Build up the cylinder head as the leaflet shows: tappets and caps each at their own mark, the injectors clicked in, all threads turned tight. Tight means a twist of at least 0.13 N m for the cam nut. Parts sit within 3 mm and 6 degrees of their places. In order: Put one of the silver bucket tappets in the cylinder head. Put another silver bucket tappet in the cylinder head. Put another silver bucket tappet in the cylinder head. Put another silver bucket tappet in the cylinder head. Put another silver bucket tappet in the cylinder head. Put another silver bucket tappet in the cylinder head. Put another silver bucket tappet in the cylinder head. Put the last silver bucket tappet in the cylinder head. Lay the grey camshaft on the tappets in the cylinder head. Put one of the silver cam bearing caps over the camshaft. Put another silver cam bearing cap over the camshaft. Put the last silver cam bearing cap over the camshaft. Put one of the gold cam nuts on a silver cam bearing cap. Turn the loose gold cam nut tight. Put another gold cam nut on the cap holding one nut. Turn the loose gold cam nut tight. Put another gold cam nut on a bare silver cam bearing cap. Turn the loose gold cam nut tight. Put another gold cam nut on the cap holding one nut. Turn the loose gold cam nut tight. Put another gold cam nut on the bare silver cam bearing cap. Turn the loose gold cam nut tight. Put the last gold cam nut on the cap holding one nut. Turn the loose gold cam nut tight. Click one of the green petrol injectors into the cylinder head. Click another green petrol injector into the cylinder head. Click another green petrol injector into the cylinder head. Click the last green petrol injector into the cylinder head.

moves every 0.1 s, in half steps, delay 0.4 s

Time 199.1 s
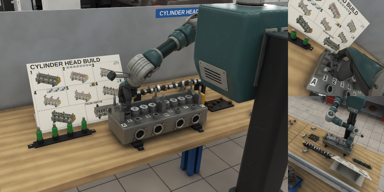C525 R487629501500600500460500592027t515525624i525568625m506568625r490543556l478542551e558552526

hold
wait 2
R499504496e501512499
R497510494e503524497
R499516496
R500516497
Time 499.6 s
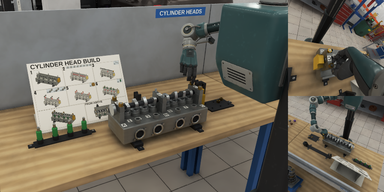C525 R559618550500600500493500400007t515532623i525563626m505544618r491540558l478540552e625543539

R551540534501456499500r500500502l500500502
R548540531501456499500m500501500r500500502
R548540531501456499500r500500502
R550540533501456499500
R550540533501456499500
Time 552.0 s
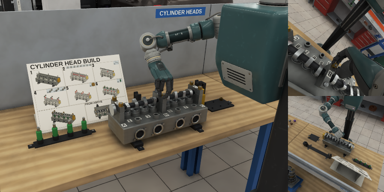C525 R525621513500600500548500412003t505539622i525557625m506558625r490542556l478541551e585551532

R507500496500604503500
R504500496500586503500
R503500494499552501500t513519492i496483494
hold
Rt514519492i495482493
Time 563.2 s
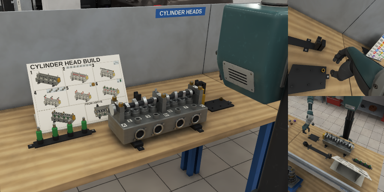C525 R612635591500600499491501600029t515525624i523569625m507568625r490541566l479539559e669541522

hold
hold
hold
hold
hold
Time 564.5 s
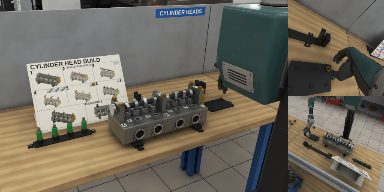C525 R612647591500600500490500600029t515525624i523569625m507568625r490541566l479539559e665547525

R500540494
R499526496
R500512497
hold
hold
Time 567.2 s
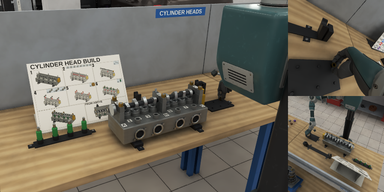C525 R612658589500600500501500600009t515534624i524562625m506555624r490541563l479539557e661554526

R501410499r499500497l500501498
R500394497500494500500
R497386494500484500500e541456473
R488388487501474499500t501509497i499494498r500501499l500501499e539458472
R471392478501468499500t501507498i499495498r500501499
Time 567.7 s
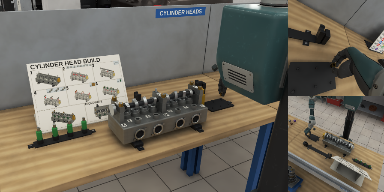C525 R612649589500600500501500600008t515534624i524561625m506554625r491540559l479539554e665549525

R449410463500464500500t501508498l500501499
R430432448500464500500t501510497i499494498m499496498r500501499l500501499
R414456438500462500500t501511497m499495498
R406476434500462500500t501510497m500496498r500501499
R403490434500462500500t501508498i499495499m500498499r500501499
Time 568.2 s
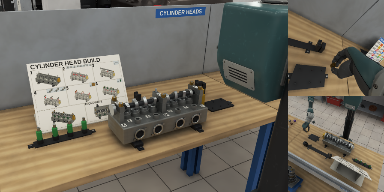C525 R610622588500600500486500599008t515534624i524561625m506554625r490541557l478541552e674539518

R402494433500462500500
R403494432500462500500
R405494430500462500500
R403496429500464500500
R402494430500464500500
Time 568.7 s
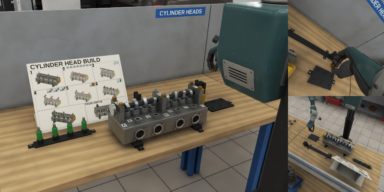C525 R589612574500600500455500589008t515534624i524561625m506553625r490542556l478542551e672537520

R402494433500462500500
R403494434500462500500
R403494432500462500500
R405494430499464501500
R403494432499464501500
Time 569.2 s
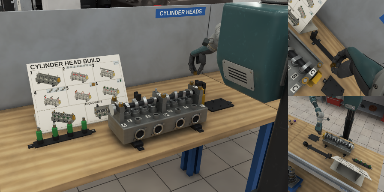C525 R564611557500600501429500570008t515535624i524561625m506554625r490543556l478542551e660537528

R405494433500464500500e400454522
R409494435500470500500
R417492441501480501500
R432500448499488501500t500507498i499494498m500498500
R449512463500494500500
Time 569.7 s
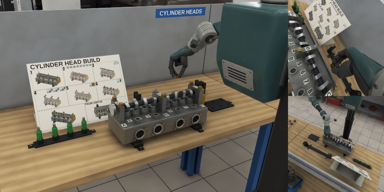C525 R540610541500600500410500543008t515535624i524561625m506554625r490543556l478542551e641537536

R467522476
R483522488m500498499
R496516493
R500508497
hold
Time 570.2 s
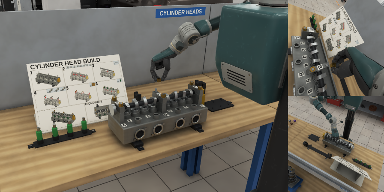C525 R520610528500600500404500527008t515534624i524561625m506554626r490543556l478542551e620533539

hold
hold
hold
R501508499
R501518501
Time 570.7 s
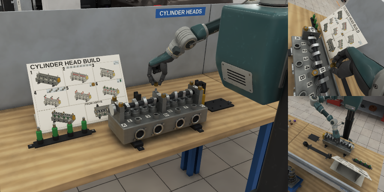C525 R518613527500600500404500527008t515534624i524561625m506554626r490543556l478542551e617535539

R501522501
R500518500
R500514497
R499512496
R499512496
R500510497
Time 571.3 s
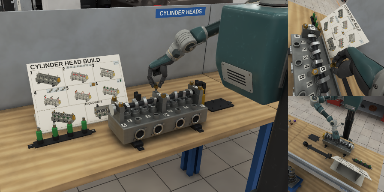C525 R519617528500600500404500527008t515534624i524561625m506554626r490543556l478542551e617537539

R500506497
hold
Rt501509497i499493498
Rt501511496i498492497m500497498
hold
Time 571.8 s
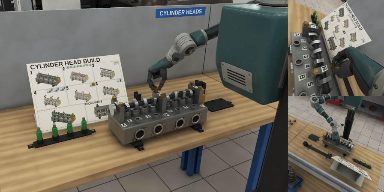C525 R519620528500600500404500527008t515535624i524561625m506554626r490543556l478542551e617540539

R500502497500506500500
R499500499501516501500
R500500497500536500500m500497499
R502502496500562500500t502509498i499493498m500498500
R499502496499586499500t501506498i499494498
R499502496500604500500t502507498
R499502496500614500500t502509498i499493498m500498499e410538483
R497502494500620500500t503511497i499493498
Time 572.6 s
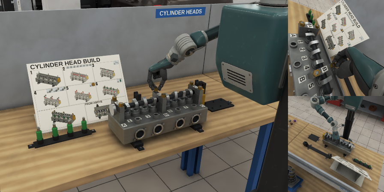C525 R519620528500600500406500534007t514535624i523561625m506554625r490543556l478542551e617542539

R497502494499620499500t503512497m500498499e399528471
R497502494499620499500e396516465
R496502496499618499500t505512496e398490464
R496502496499618499500e404464464
R494502497499620499500e407448461
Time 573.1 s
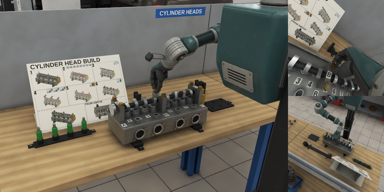C525 R519620527499600500471500596007t513534624i523559625m506553625r490543556l478542551e601552536

R493502498499620499500e423460462
R493500501500620500500t507512497e452508469
R493500504500620500500
R496502504499620501500
R496502507499620501500
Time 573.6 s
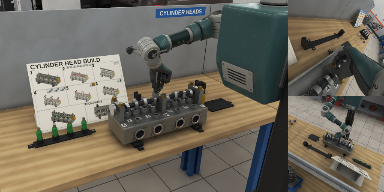C525 R519620526499600500559500581006t512535624i524559625m506553625r490543556l478542551e577548528

R498502507499622501500t508510497i498492497
R500500508499622501500e519512512
R501500507499620501500
R503500509500620503500e562508538
R505500509500620503500e583510545
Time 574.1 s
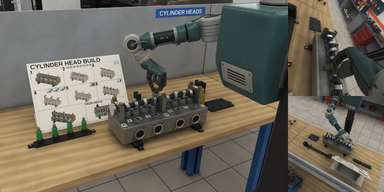C525 R518620525500600501600500491006t512536623i524561625m506553625r490543556l478542551e570554522

R505498509499622501500i499489497e603518543
R507498507499622501500e615528538
R508498506499622501500
R507498504500620503500
R508498503500620503500
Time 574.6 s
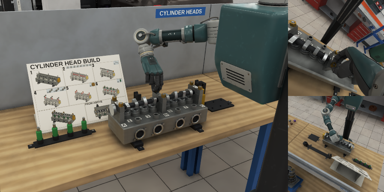C525 R517620526500600501534501406005t514536623i523562625m506552625r490543556l478542551e581557529

R507498502500612503500i498490497
R506498500498600504500
R503496497498572504500
R502496496500536503500
Rt504507498i497488496m500500499
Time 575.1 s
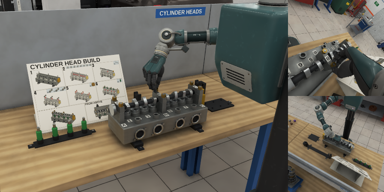C525 R517620528501600501444501417005t515537623i524562626m506552625r490543556l478542551e609560536

hold
hold
Rt502504499i499494498m500500501
R500498497500498500500t500501500i501500500m500500501
R500500497500496500500t500499500i501501500m500501500
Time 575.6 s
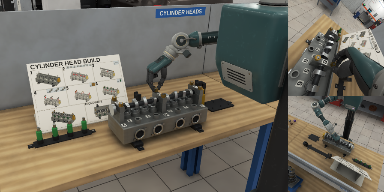C525 R518620528500600500406500465005t516537623i524563626m506552624r490543556l478542551e620557537

R499502496500492500500t500498500i500501500m500502500
R499502496501482501500t500497500i500502500m500503500
R497500497501468501500t500497500i500502500m500504501
R497500497500446500500t500491500i499508499m500516501r500499504l501498502
R496500496501424499500t500491501i499508499m500521501l500499502
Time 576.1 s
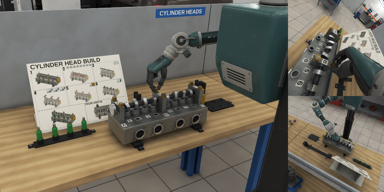C525 R518620528500600500407500464007t515537624i525565626m506552625r490543556l478542551e620557537

R496500496501404499500i499504499m501521500r500498507l501498505
R496498496501390501500i500499500m500507500l500499503
R496500496500384500500t500498500i500496500m500498500r500500504l501498504
R497500497501382499500r500500502l501499503
R499500496503382500500i500498500m500496500r500500502
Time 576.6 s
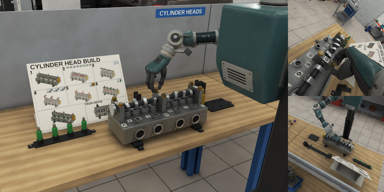C525 R518621528501600500426500433025t515529624i524572625m506565625r490542558l478541552e613560536

R499498496503382500500i500499500l500500502
R499500496503382500500r500500502
R500500497504382499500
R500500497504382499500l500500501
R501500499504382499500
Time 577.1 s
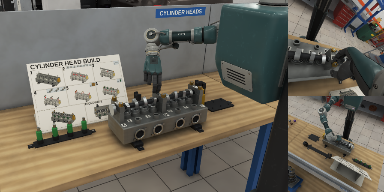C525 R517621528499600500515500401030t515525624i524570625m506570625r490541564l479539558e587559531

R503500497504382499500
R503500497503382500500e500482503
R502500496503382500500e510488510
R500498497503384500500e515460516
R503498497501384499500
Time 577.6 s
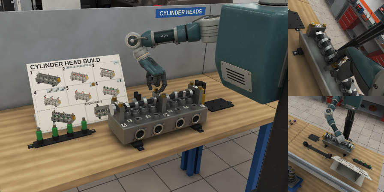C525 R517621527499600499588500452030t515525624i524569625m506569625r490541566l479539559e570553523

R503498497501384499500e530438524
R503500497500384500500
R501498499500384500500
R503498497500384500500
R503498497501384499500e582482535
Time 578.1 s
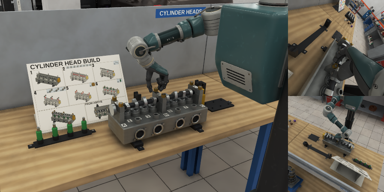C525 R518620527500600501581500559029t515525624i524569625m506569625r490541566l478539559e572544526

R501498499503384500500
R500498500501384501500
R500498500500382500500
R499498499500384500500
R499498499501396501500e559480508
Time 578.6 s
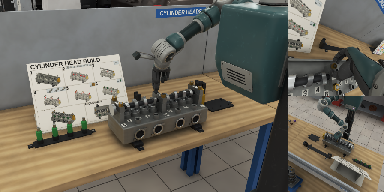C525 R518620527500600500492500600029t515525624i524569625m506569625r490541566l478539560e587533533

R497498500500416503500e551498507
R496498501499450501500
hold
Re507504502
hold
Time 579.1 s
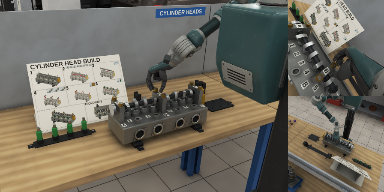C525 R519621527501600501412500548029t516525624i524569625m506569625r490541566l478539560e607527538

hold
hold
R500500494500502500500t499504500i500496500m500496500
R500500492500504500500
R502500493500506500500t500504500i500496500m500496500
